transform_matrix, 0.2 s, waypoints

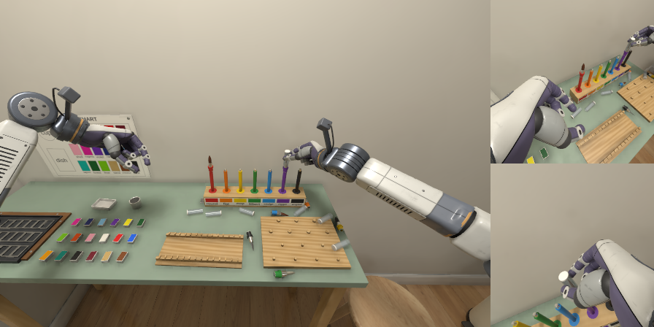R 727 -136 206, 43 75 -51, 86 -51 -1, 5, tips 15 32 125, 16 60 126, 7 44 67, -10 41 60, -21 41 54. L 585 280 262, -26 -57 -78, -95 31 8, 13, tips 15 -27 124, 15 -66 126, 6 -43 74, -10 -40 66, -21 -39 60. Base. Camera 139 1 557, 84 1 -55, 1 -100 0
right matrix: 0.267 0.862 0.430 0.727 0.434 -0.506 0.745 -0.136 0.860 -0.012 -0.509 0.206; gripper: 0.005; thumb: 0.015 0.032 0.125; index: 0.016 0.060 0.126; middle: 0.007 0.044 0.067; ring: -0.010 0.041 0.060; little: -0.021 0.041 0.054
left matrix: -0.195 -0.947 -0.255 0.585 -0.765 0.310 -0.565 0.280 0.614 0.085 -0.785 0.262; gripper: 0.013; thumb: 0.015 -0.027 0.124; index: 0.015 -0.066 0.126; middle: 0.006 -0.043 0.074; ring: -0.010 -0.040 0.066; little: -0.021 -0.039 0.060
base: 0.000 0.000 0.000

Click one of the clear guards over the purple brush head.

right matrix: 0.267 0.862 0.430 0.727 0.434 -0.507 0.745 -0.136 0.860 -0.012 -0.510 0.204; gripper: 0.000; thumb: 0.016 0.041 0.122; index: 0.017 0.052 0.124; ring: -0.010 0.042 0.059
left matrix: -0.195 -0.947 -0.255 0.586 -0.765 0.310 -0.565 0.280 0.614 0.085 -0.784 0.262; thumb: 0.015 -0.026 0.124; ring: -0.010 -0.041 0.065
